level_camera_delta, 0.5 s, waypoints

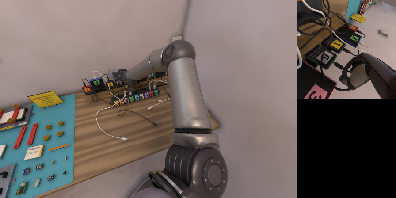R -195 479 591, -5 46 89, -100 0 -5, 0, tips 15 32 90, 16 43 91, 5 37 59, -8 34 52. Base. Head -45 51. Camera 1487, 0 78 63, 100 0 0

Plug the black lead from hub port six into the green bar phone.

R499510499t502513493i503487491m500500495r500500497 B500500500 E501500
